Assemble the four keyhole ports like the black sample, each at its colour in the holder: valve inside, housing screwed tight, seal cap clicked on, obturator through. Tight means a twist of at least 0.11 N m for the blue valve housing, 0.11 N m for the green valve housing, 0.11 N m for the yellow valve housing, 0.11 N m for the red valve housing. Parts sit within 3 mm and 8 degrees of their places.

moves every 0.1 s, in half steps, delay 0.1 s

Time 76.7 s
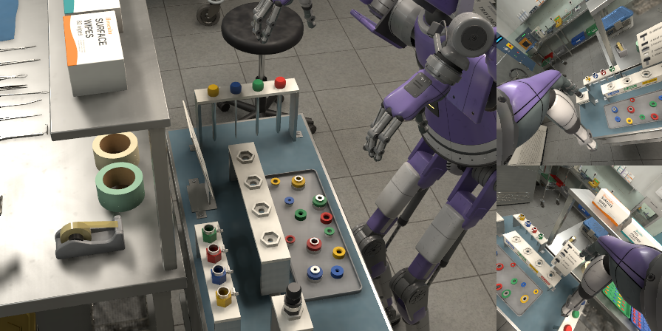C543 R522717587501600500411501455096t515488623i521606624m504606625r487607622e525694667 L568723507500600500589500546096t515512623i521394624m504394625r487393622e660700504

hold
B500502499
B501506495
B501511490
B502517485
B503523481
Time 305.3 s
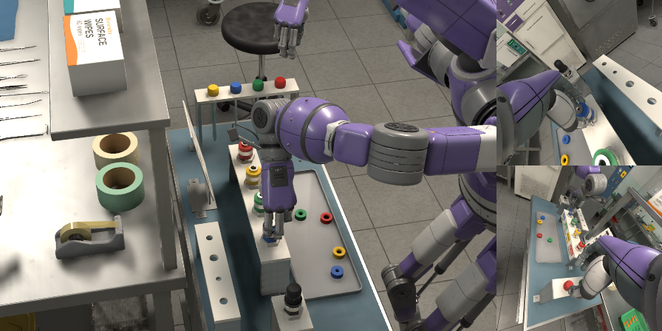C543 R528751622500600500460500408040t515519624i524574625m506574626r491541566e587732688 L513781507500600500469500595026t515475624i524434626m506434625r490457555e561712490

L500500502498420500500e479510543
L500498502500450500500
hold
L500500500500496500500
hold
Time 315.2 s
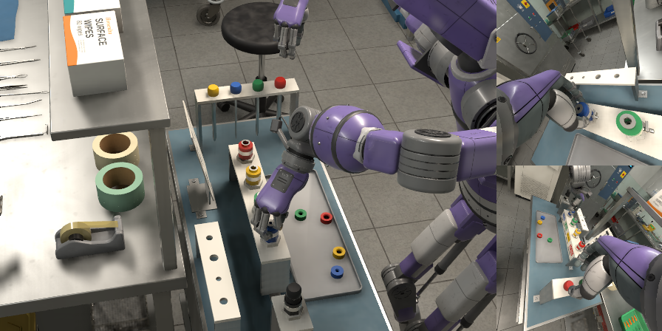C543 R528751622500600500460500408040t515519624i524574625m506574626r491541566e587732688 L513781507500600500575500567026t515474624i524433625m506434626r490459558e579707467

L500500502502606500500m500506498r500499498
L500500502500602500500
L502500500500594500500
L500500500502586500500
L500500500502582500500
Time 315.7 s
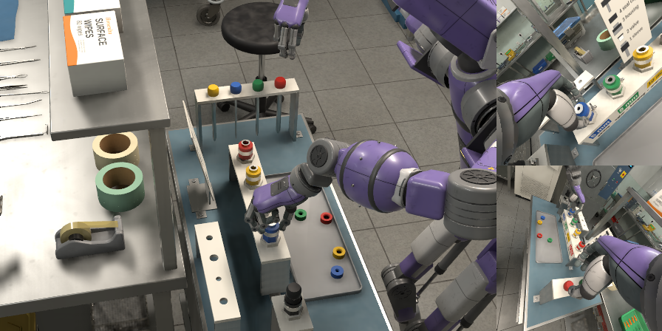C543 R528751622500600500460500408040t515519624i524574625m506574626r491541566e587732688 L513781507500600499598500482026t515474624i524433625m506434626r490458556e592715454

L498500500500580502500e504548481
L498500500500582502500e492574487
L500500500500586500500e479578497
L500500500500590500500e463568513
L500500500500600500500
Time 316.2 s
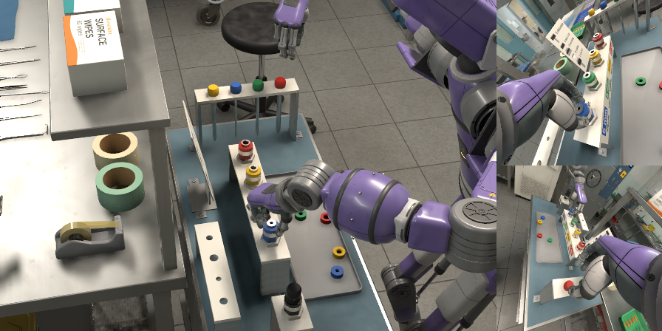C543 R528751622500600500460500408040t515519624i524574625m506574626r491541566e587732688 L513781507500600500559500419026t515474624i524433625m506434626r490458556e589731453

L500502502500606500500
L500500502500610500500t499489497r500499500
L500500502500608500500e419502575
L500500502498590500500
L500498502498570500500e449486559
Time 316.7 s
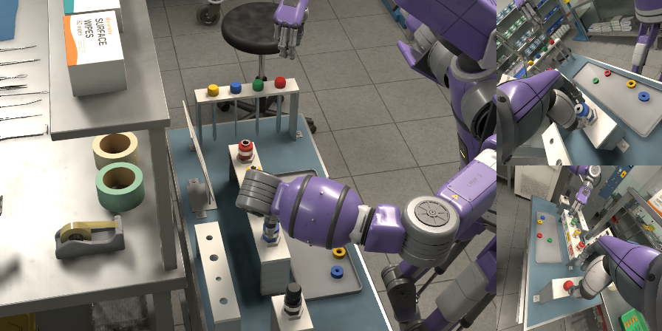C543 R528751622500600500460500408040t515519624i524574625m506574626r491541566e587732688 L513781507500600501469501405026t515474624i524433625m506434626r490457556e570735468

L500498502498540500500
L500498500498516500500
hold
Lt500491498i500503499m500505498
Lt500495499i500502500m500503499
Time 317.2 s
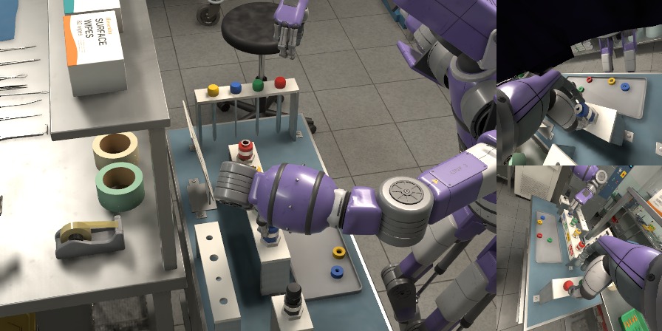C543 R528751622500600500460500408040t515519624i524574625m506574626r491541566e587732688 L513781507500600501446501416026t514474624i524433625m506434626r490457556e567734472

L500498500498498500500t500498500i500501500m500501500
R500500500 Lt500501500i500499500m500499500
L500500500500494500500t500501500m500499500
L500500500500488500500t500501500i500498500m500498500
L500500500500468500500t500502500i500497500m500498500
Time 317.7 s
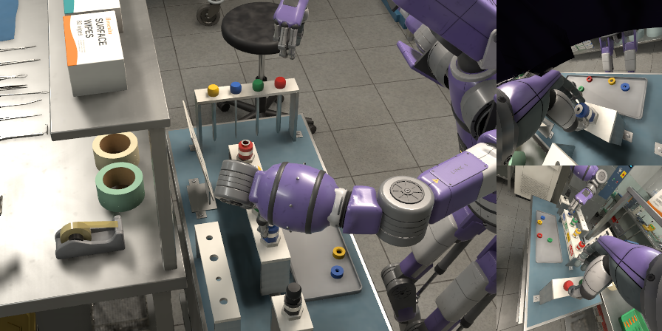C543 R528751622500600500460500408040t515519624i524574625m506574626r491541566e587732688 L513781508500600501449500414029t514477624i524432625m506432626r490457556e567734471

L500500500500444500500t500505500i500495500m500494500r500501502
L502500498500420500500t501504500r500501505e557496439
L502500498500404500500t501502500m500496499r500503507
L502500500500392500500r500502507e580484434
L502502500502392500500i500499500r500501505
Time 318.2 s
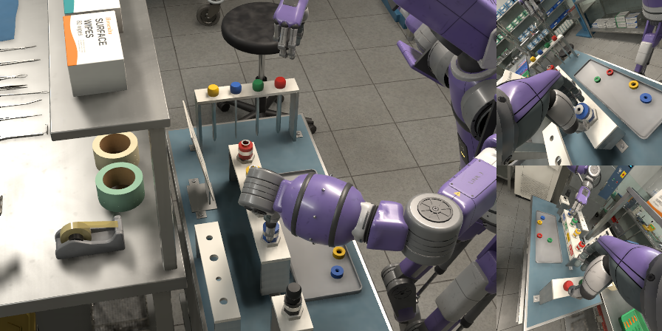C543 R528751622500600500460500408040t515519624i524574625m506574626r491541566e587732688 L513781507500600499513499401039t515480624i524427625m506426625r490459561e583733456

L500500500502402502500r500500503e558468465
L500498500500412502500
L500500502500416502500m501500500r500500501
L500502502502416500500e514466498
L500500500502416500500
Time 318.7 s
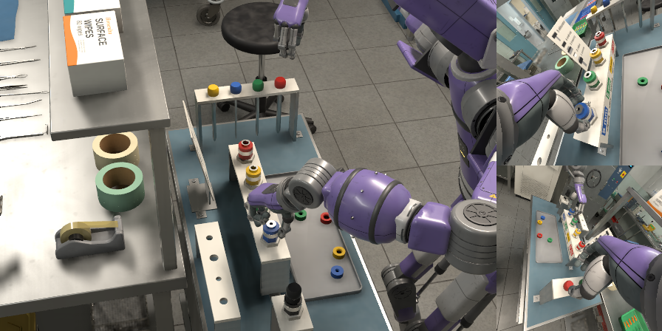C543 R528751622500600500460500408040t515519624i524574625m506574626r491541566e587732688 L513781508500600499583500444039t515480624i524426625m506426625r490460566e593724451

L500498500500414500500e488466514
L498500500500412500500
L498500500500408502500
L498502500500398500500e439480546
L498500500500392500500
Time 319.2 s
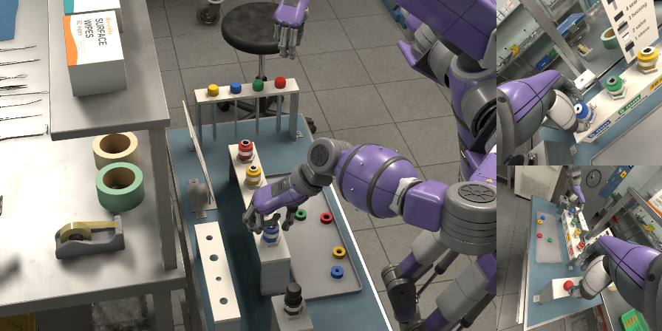C543 R528751622500600500460500408040t515519624i524574625m506574626r491541566e587732688 L513781507500600500598500522039t515480624i524426625m507426625r490460566e585718458

L498498500498392500500e424478572
L500500500498390498500
L500500500498392498500e433498577
L500502502500392498500e441498578
L500502502500390498500e450484583
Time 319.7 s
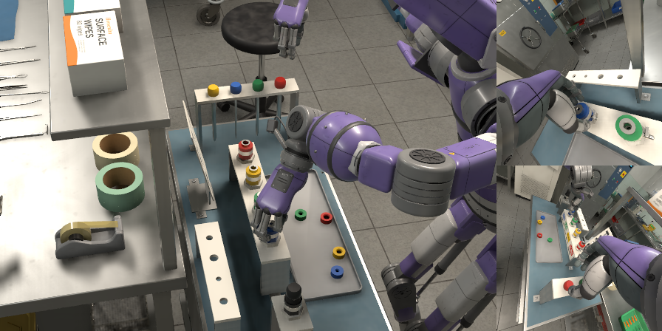C543 R528751622500600500460500408040t515519624i524574625m506574626r491541566e587732688 L513781507499600500536500593039t515480624i524426625m507426625r490460566e567715477

L500500502500402498500e463482573
L500500502498418500500e473488560
L500500502500446500500e485490538
L500500500500474500500
hold
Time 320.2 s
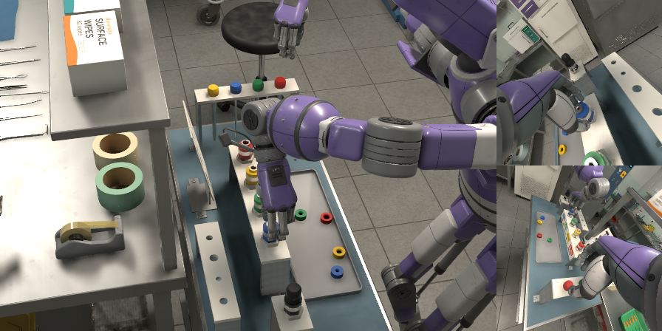C543 R528751622500600500460500408040t515519624i524574625m506574626r491541566e587732688 L513781508500600500466500594039t515480624i524426625m507426625r490460566e561712490

hold
hold
Lt500495500i500505500m500505500
hold
Lt500495500
Lt500496500i500505500m500505500
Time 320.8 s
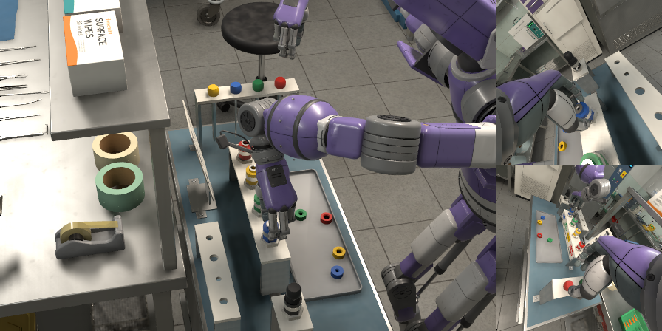C543 R528751622500600500460500408040t515519624i524574625m506574626r491541566e587732688 L513781508500600499465501594031t515476624i524431625m507430625r490460566e561712490

Lt500496500
Lt500501500i500502500m499500500
Lt500496499m499501499
Lt501491498i499503499m500503499r500500498
Lt501487497i499504499m500505498r500500497
hold
L500500500500514500500i499506498m500506498r500500497
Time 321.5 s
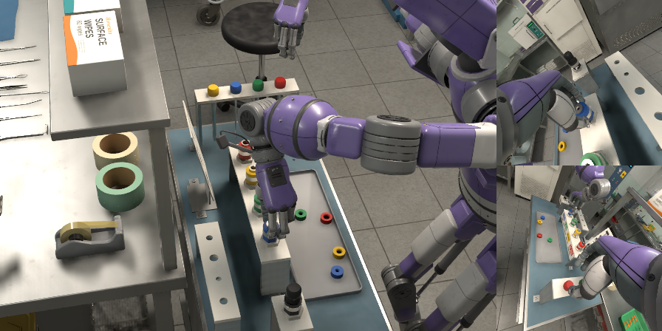C543 R528751622500600500460500408040t515519624i524574625m506574626r491541566e587732688 L513781508500600499465501594027t515474624i524432625m506432625r490460563e561712490

L500500500500540500500r500500497
L502500500500568500500i499506499
L502500500500592500500r500500497e537472453
L500500500500604500500
L500500500502606500500e552484433
